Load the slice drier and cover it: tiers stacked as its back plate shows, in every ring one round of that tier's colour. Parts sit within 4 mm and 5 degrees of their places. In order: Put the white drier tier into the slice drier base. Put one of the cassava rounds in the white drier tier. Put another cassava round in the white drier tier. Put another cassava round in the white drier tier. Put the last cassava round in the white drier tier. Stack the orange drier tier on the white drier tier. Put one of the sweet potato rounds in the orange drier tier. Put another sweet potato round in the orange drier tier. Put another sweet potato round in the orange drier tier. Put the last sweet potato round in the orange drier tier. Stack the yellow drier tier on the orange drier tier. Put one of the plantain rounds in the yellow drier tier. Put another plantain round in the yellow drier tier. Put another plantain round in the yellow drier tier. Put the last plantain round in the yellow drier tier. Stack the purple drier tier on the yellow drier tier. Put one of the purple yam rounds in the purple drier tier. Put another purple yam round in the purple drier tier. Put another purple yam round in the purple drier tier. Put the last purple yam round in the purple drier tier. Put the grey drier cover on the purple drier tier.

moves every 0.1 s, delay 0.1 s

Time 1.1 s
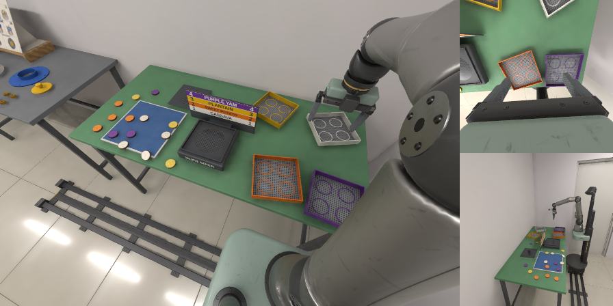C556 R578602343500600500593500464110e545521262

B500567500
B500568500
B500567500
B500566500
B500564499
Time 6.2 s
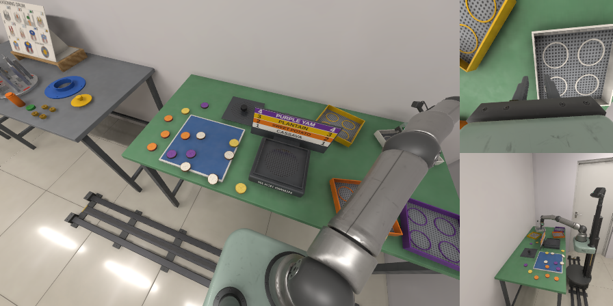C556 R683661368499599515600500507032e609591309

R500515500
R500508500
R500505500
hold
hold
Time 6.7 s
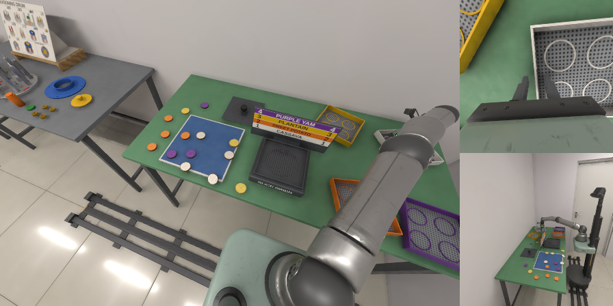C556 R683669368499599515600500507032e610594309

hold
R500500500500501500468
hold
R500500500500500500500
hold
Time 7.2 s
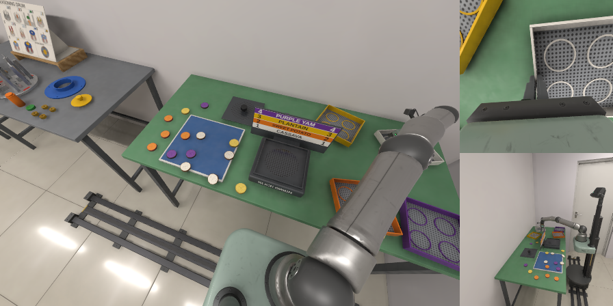C556 R683669368499599515600500506003e610594309

R499499500
R499491500
R497482498
R488476489e480464505
R475475481
R465479474500501499500
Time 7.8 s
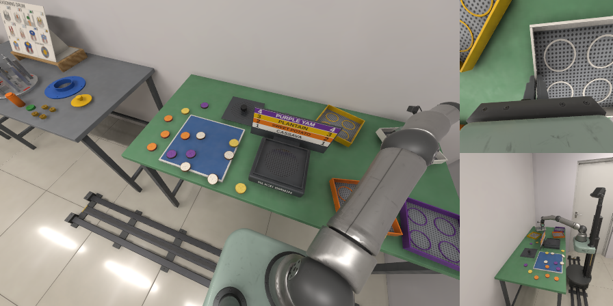C556 R680663366498599515600501506003e606586310

R461487469499503499500
R458491467499504500500
R457493466499504500500
R458495466500504500500
R458496467500504500500e469466484
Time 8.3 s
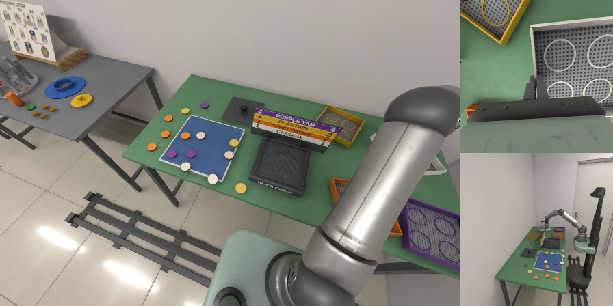C556 R659655350500599515600500501003e586556306

R458496467499504500500
R457496468499505500500
R456496471499505500500
R454496474499504500500
R452496479500504500500
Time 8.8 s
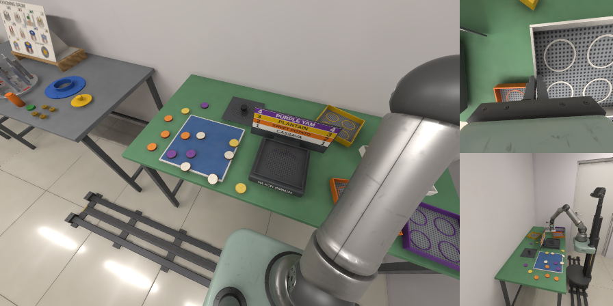C556 R635653332501599515600500492003e569538295

R450495483500505500500
R449495489499505500500
R448495495499504500500e470486479
R447496501500504500500e471489480
R447496506500504500500
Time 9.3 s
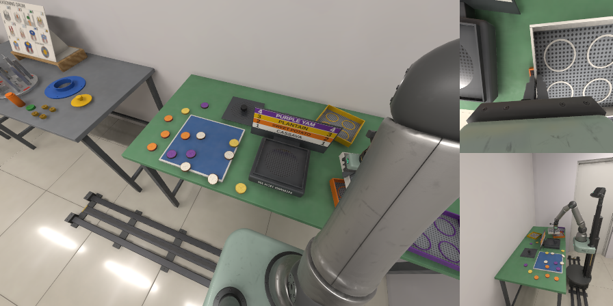C556 R607651324503599515599500483003e553527281

R449495511500504500500
R450495516500505500500
R451496520500505500500
R452496523500504500500
R453496524500504500500e474503502
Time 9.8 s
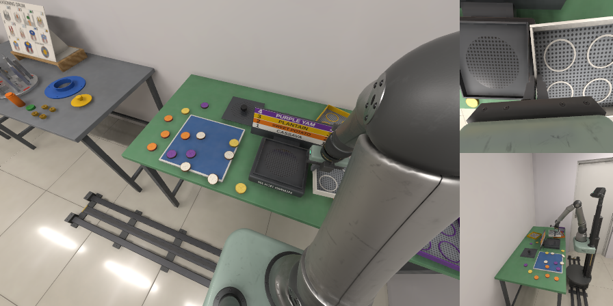C556 R578649331504599515597500474003e540524273

R453496523500504500500
R452496524500504500500
R453496524500504500500
R454496524500503499500
R455496522500502499500
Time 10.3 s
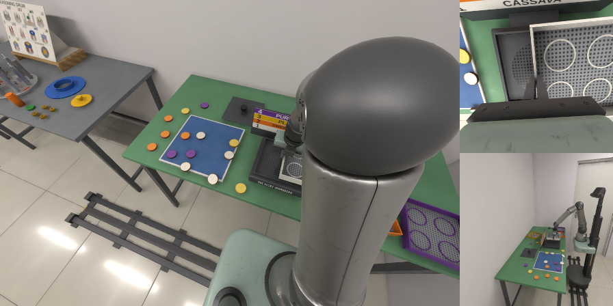C556 R552647345505599514594500466003e526526275

R462497519
R472498514e483507504
R485504508e488506505
R495509503e493505507
R500509501e497504506
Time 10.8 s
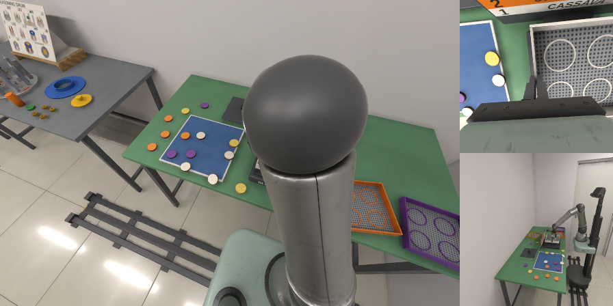C556 R534646354505599514593500464003e516531278

R500506500e498503504
R500503499e499502502
Re499500500
hold
hold
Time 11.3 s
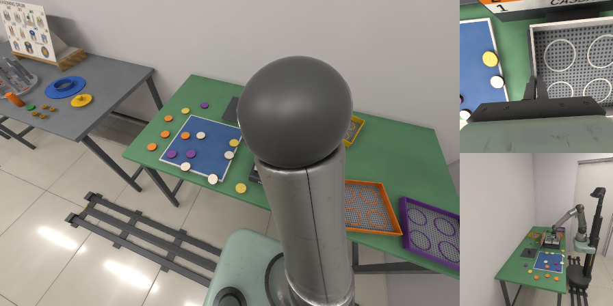C556 R534649354505599514593500464003e515532279

hold
R500502500
R500504499500501499500
R500505498
R500505499500500499500
R501505500
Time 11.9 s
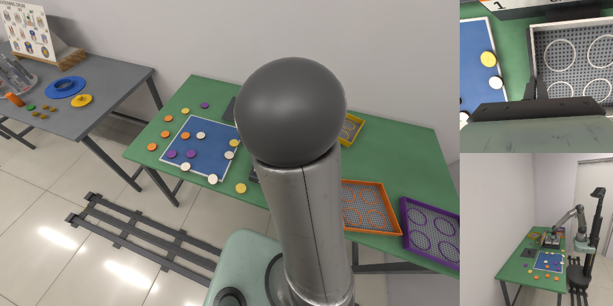C556 R534651353506599514593500464003e515532280

R501504500
R500503500
R500503500
R500503500
R500503500
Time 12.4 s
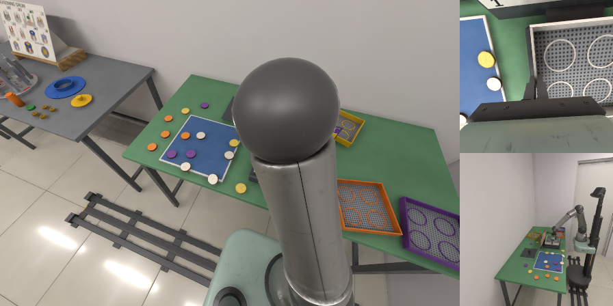C556 R534654353506599514593499464003e514533282

R500503500
R500502500
R500502499
hold
R501500500
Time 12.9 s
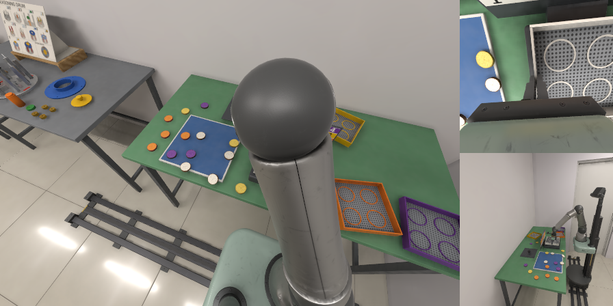C556 R534655353506599514593499464003e514534283

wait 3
R500500500500500500540
R500500500500500500540
R500500500500500500540
R500500500500500500514
hold
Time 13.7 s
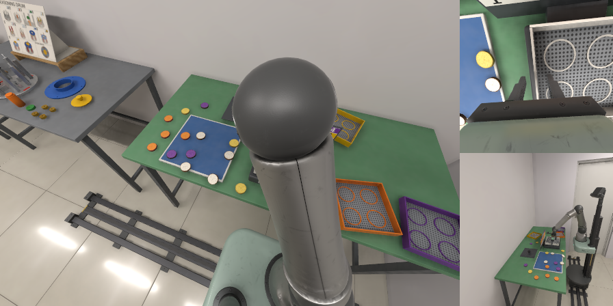C556 R534655353506599514593500464045e514534283

hold
hold
R500494500
R499486500
R492479501499500500500
R481476504498500500500
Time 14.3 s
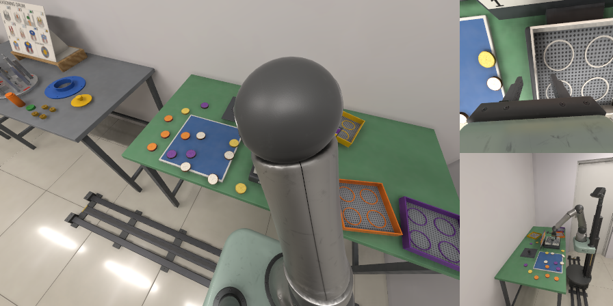C556 R534652353506599514593500464057e515532281

R467484506496500501500
R456496507494500503500e480511505
R451506508492500503500
R451511508492500503500
R459514507495500503500
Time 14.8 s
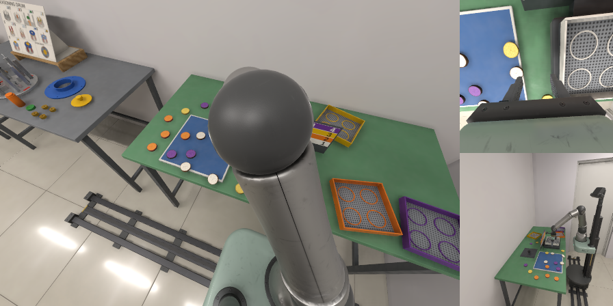C556 R515646357503600505593499464057e507536280

R471515505498500502500
R483515503
R494516501
R499512500
R501507500
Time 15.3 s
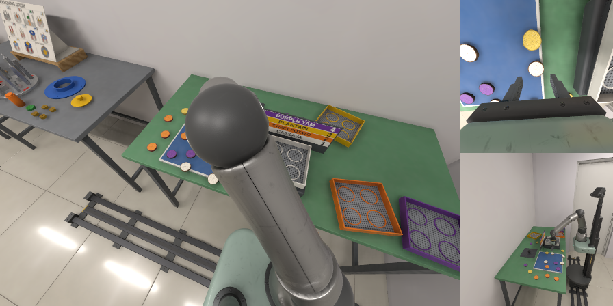C556 R501655359500600500593500464057e500543286

hold
R500501500
hold
hold
R500506501
R499514502
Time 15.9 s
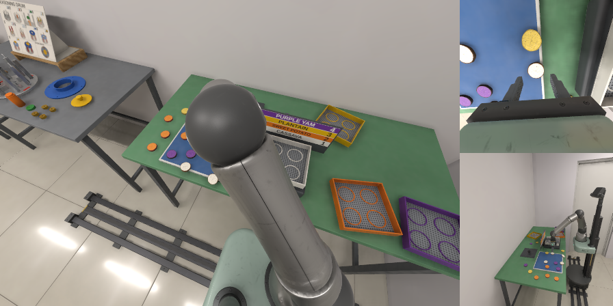C556 R501657359500600500593500464057e500543287

R499521501
R500523500e493513510
R500519500
R499514500
R500508500500499500500
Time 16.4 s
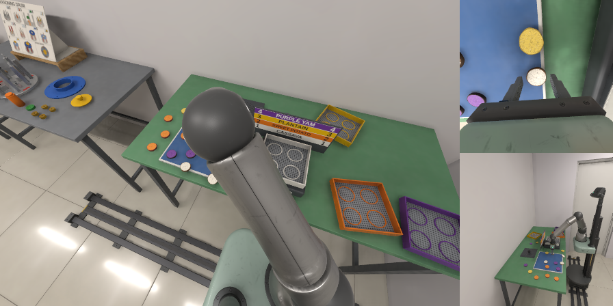C556 R501666359500600500593500464057e497548291

R501504500
R500501500
hold
R500500500
hold
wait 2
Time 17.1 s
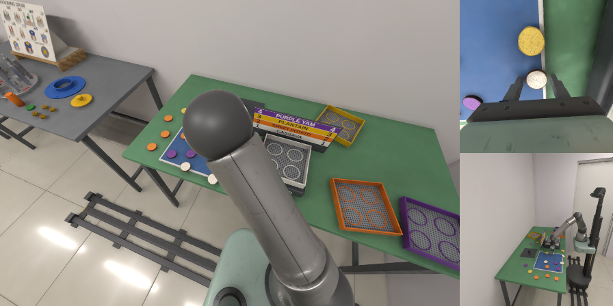C556 R501669359500600500594500465057e497549292

R500500500500500500485
hold
hold
hold
R500495500
R500486500
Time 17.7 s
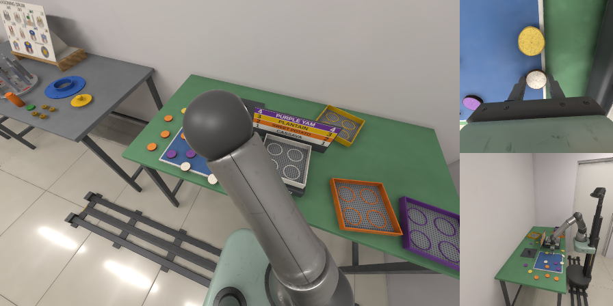C556 R501669359500600500594500465044e497549292

R505474499
R514463498
R525460497
R537466496e521480488
R546474495e522483492
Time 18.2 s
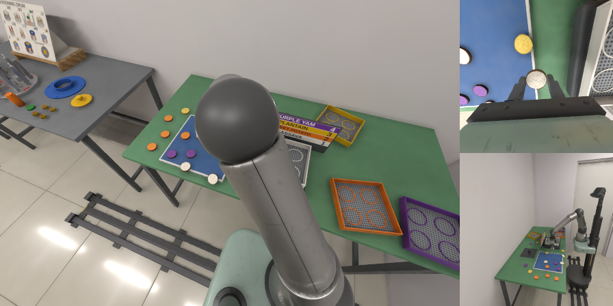C556 R507654359500600500594500465044e503541286

R550481494e524486495
R552487495e524489498
R553491494e523491501
R554493493e522493503
R554495494
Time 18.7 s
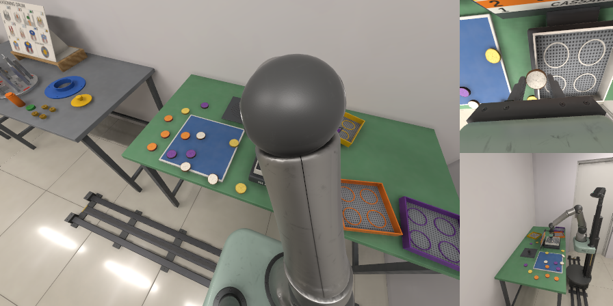C556 R537643355500600500594500465044e516533283

R554499494
R554503494
R548511495
R538522496
R524526497
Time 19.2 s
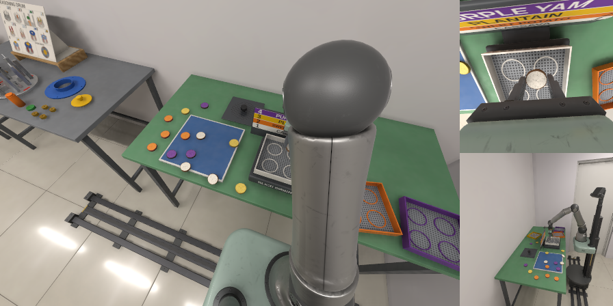C556 R565646352500600500594500465044e528532288

R510523498e501511516
R502516500
R500509500
R500504500500501500500
hold
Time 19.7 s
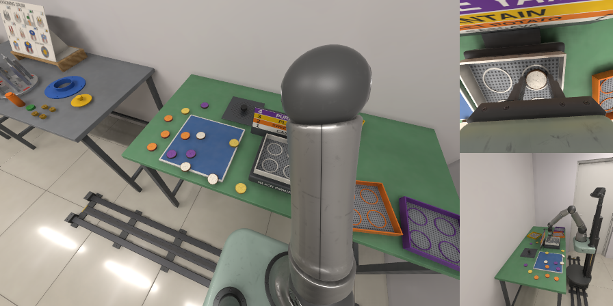C556 R570655351500600500593500465044e530537296

hold
R500500500
hold
R500500500500500500513
hold
hold
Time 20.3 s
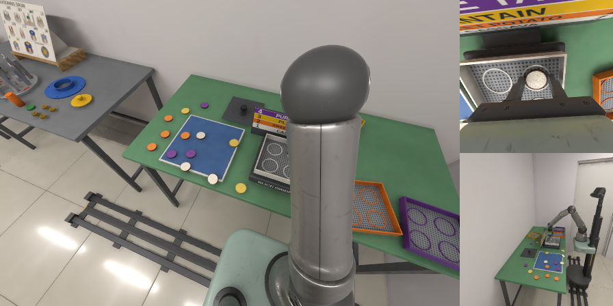C556 R570656351500600500593500464057e530537296

hold
Re505498499
Re514495496
Re520493495
Re522493494
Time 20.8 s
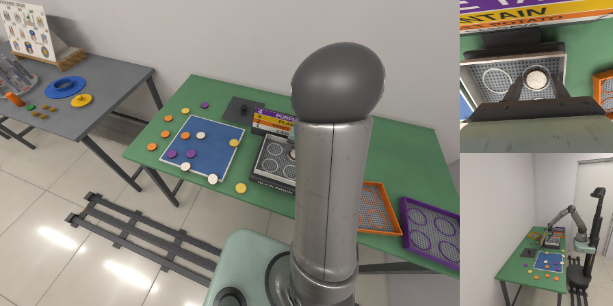C556 R570656351500600500593500464057e533536295

Re522494495
Re521495495
Re520496495
Re519497495
Re518497495
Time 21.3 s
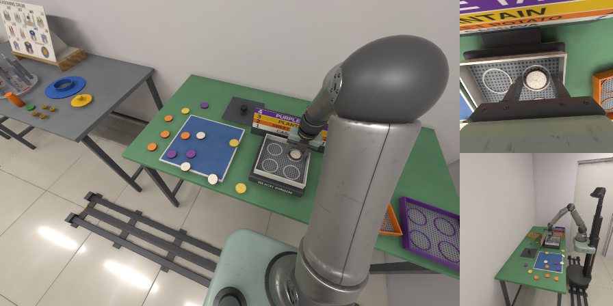C556 R570656351500600500593500464057e544533292

R499493500
R497484499
R484480496501500500500
R469482492503500499500
R456487488506500497500
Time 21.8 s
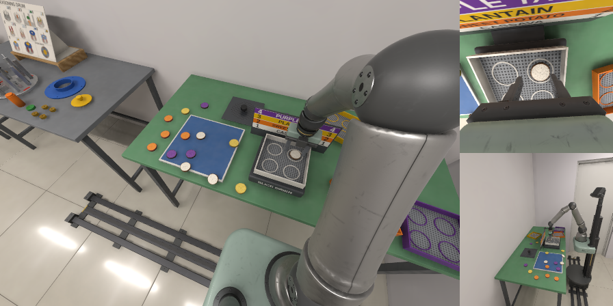C556 R567650350500600501593500464057e547530287

R451491488509500496500
R449495488510500496500
R449498488511500496500
R449499487511500496500
R449499487511500496500
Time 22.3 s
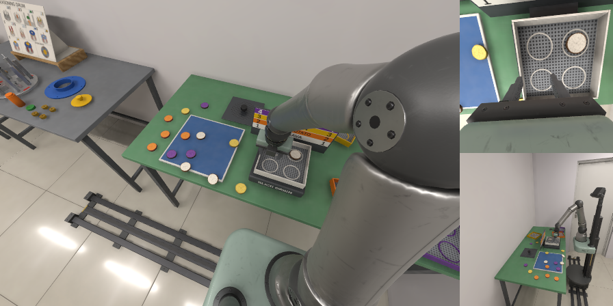C556 R537646343508598519593499464057e538523271

R449499488511500496500
R448499488512500496500
R448499488512500496500
R448500488511500496500
R448502488510500497500
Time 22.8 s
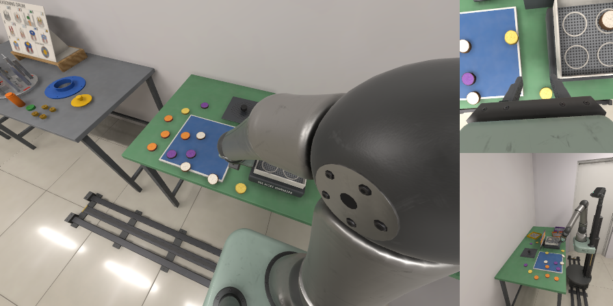C556 R509645337516590540594500465057e526523261

R449505487509500498500
R454512488506501498500
R462519490
R477521494
R492519497
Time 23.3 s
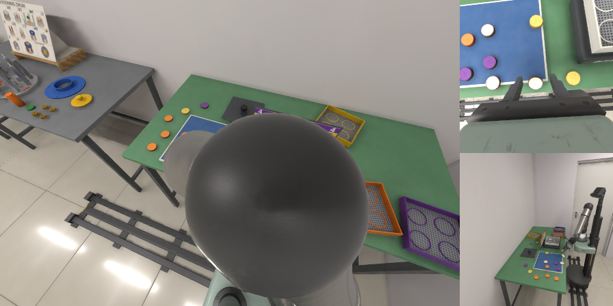C556 R485651331520585550593500464057e507528258

R499514499
R501508500
R500504500
R500501500
hold
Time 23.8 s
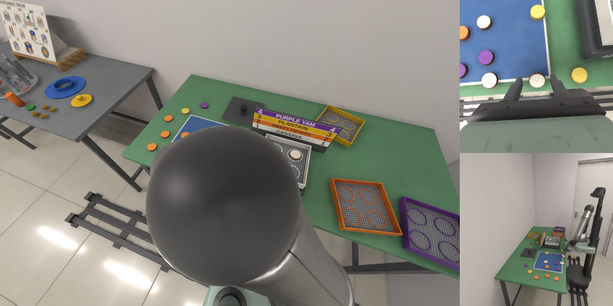C556 R484657330519585549593500464057e500532259

hold
hold
hold
R500507501
R500514501
R500521500500499500500e483512505
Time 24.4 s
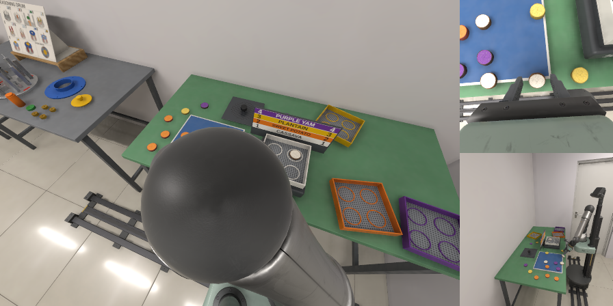C556 R484659330519585549593500464057e499533259

R501523499e479515504
R500519500e481513501
R499513500e486510499
R501508500e491506499
R500505500e495504500
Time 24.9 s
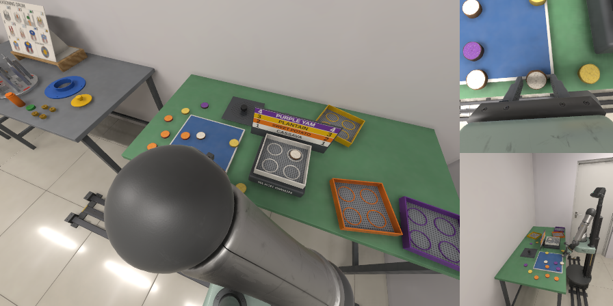C556 R484669330519585550594500465057e489539261

Re498502500
hold
hold
R500500500500500500485
hold
hold
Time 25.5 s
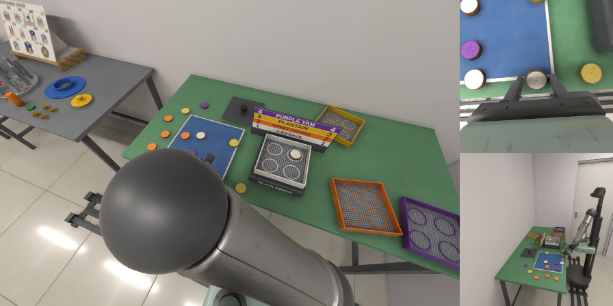C556 R484669330519585550594500465045e488540261

hold
R500495500
R501487500
R507479503499500500500
R517472508498500501500
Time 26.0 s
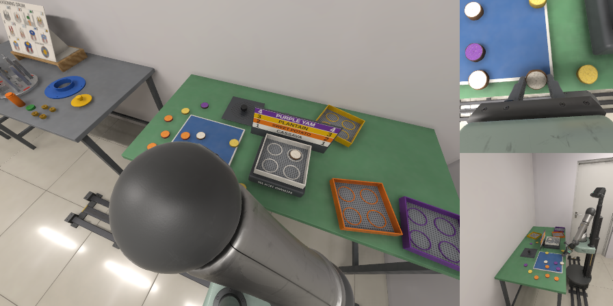C556 R484667330519585550594500465044e491538261

R528471513495500502500
R536475515491500503500
R540479518488500504500
R541482518487500505500e544489512
R542485518487500505500e535493510
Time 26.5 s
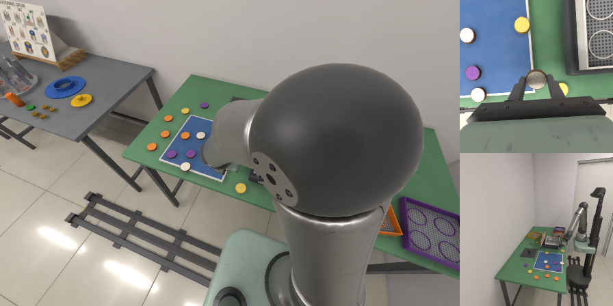C556 R502652338514592536593500464044e517527267

R541487517487500505500e531496512
R541487518487500505500
R542487518487500505500
R543489519487499504500
R544491519488499504500
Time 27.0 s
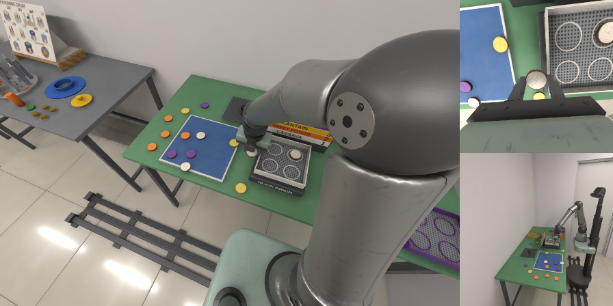C556 R525644348504599512593500464044e534525274

R544496519490500504500
R543504520494500502500
R537514518
R525525512
R513528506
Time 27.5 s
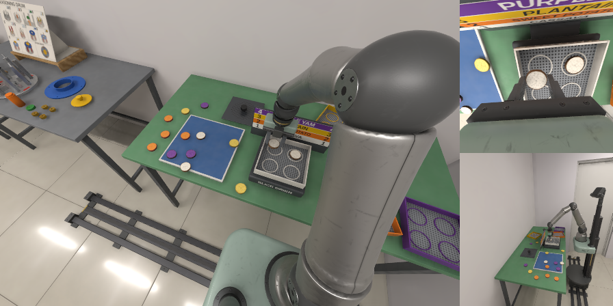C556 R547647358500600500593500464044e542530287

R505523502
R501514500
R500508500
R499504500
R499502500
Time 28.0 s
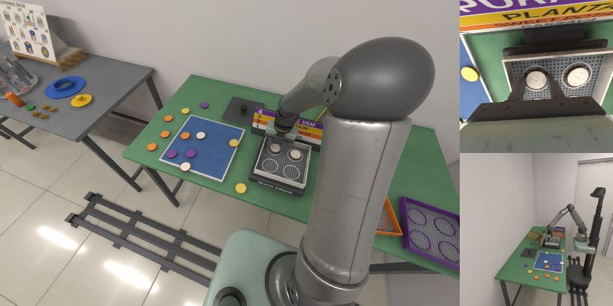C556 R550656359500600500593500464044e543534294

hold
hold
R500500500500500500513
hold
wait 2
R500496500
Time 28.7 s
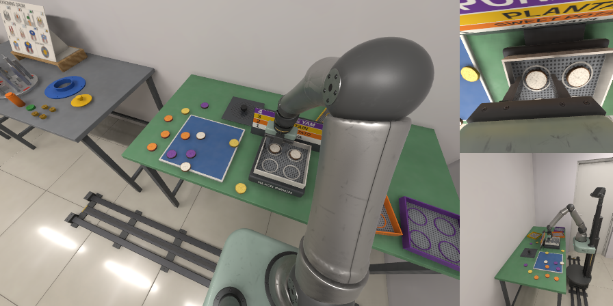C556 R550656359500600500593500464057e543534294

R500487500
R497476503
R492466507
R483468514
R472482524500501500500
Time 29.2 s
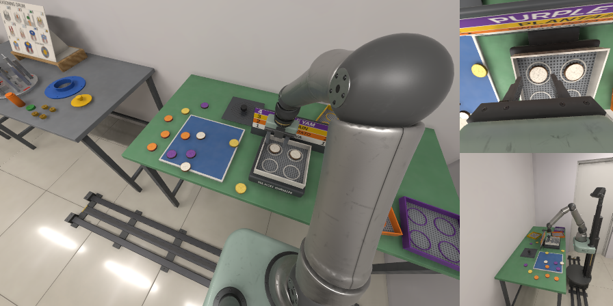C556 R548646361500600500593500465057e543531290

R462498530499502500500
R455507528500503500500
R452510523500503501500
R450511519500503501500
R449511517500503500500
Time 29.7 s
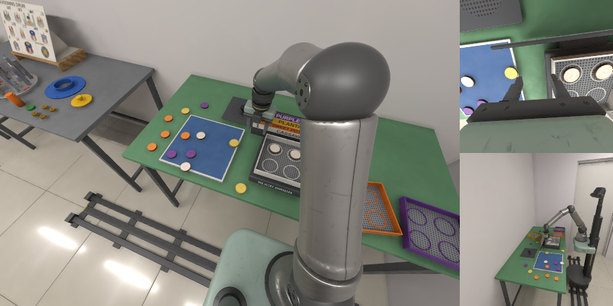C556 R527644374500600500592500461057e534538298

R448510515501502500500
R448511513501502500500
R448511511500503500500
R447511510500503500500
R448511510500503500500
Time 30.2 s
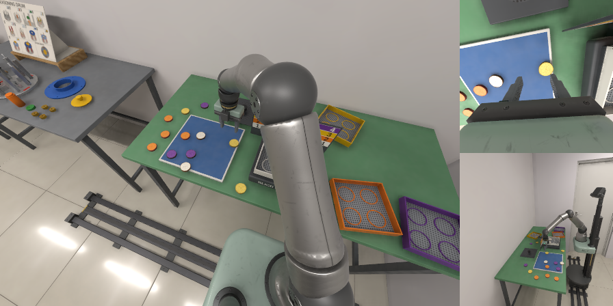C556 R498650382500600499590500456057e520548306

R449511510
R452510509501501501500
R460508507501501501500
R472505505
R482504504
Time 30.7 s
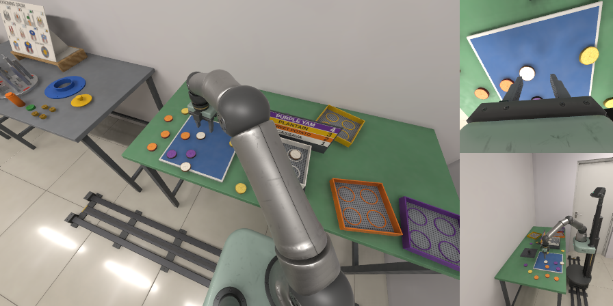C556 R472655387500600500588500453057e507562312

R490502502
R495501501
hold
R500500500
hold
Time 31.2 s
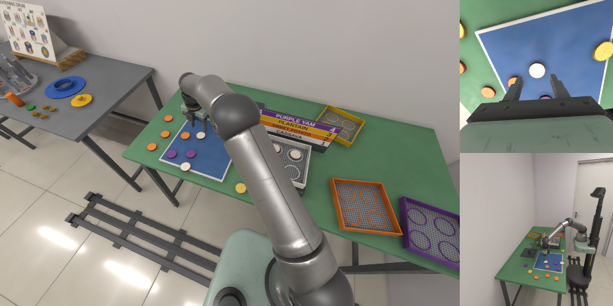C556 R466657388500600500588500453057e504566313

hold
R501507499
R502514499
R502521499
R501524500
R500520500
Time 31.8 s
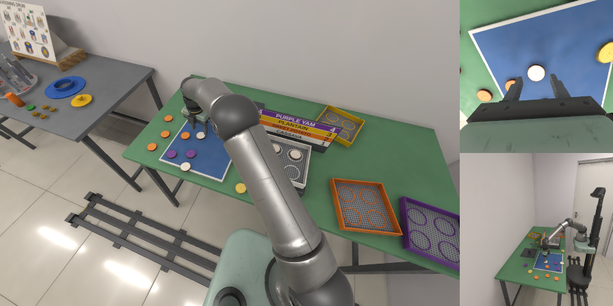C556 R466662388500600500588500453057e504568314

R500513500
R500507499
R500504500
R500502500
hold
